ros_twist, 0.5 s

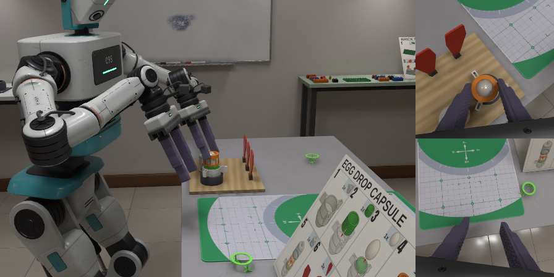R 439 -225 167, 42 -1 -91, -3 -100 0, 60. L 435 91 111, 41 -11 -91, -26 -97 0, 50. Base. Camera 715 -1294 589, -20 94 -29, 98 20 -1

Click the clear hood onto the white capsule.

right_twist: {linear: {x: 0.000, y: 0.000, z: 0.000}, angular: {x: 0.00, y: 0.00, z: 0.00}}
right_gripper: {position: 0.060}
left_twist: {linear: {x: 0.000, y: 0.000, z: 0.007}, angular: {x: 0.00, y: 0.00, z: 0.00}}
left_gripper: {position: 0.080}
cmd_vel: {linear: {x: 0.000, y: 0.000}, angular: {z: 0.000}}
